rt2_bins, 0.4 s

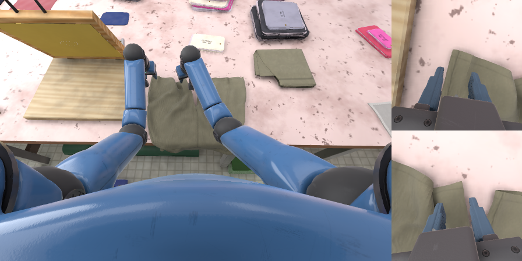R 673 54 64, 35 14 -93, 37 -93 -1, 40. L 690 237 64, 38 0 -93, 0 -100 0, 42. Base. Head 0 66. Camera 90 0 714, 41 0 -91, 0 -100 0

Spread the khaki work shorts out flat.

0 132 129 117 128 128 128 145 132 128 117 128 128 128 140 128 128 128 128 128
